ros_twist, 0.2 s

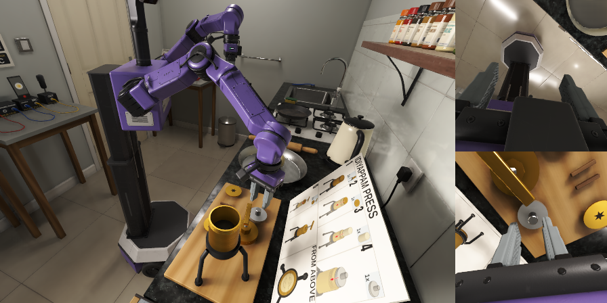R 481 -560 93, 0 0 -100, -65 76 0, 34. L 423 -47 356, 0 0 -100, 0 -100 0, 94. Camera 308 -1004 542, 12 84 -52, 99 -10 6

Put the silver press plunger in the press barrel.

right_twist: {linear: {x: 0.011, y: 0.014, z: -0.017}, angular: {x: 0.00, y: 0.00, z: 0.00}}
right_gripper: {position: 0.034}
left_twist: {linear: {x: 0.000, y: 0.000, z: 0.000}, angular: {x: 0.00, y: 0.00, z: 0.00}}
left_gripper: {position: 0.094}
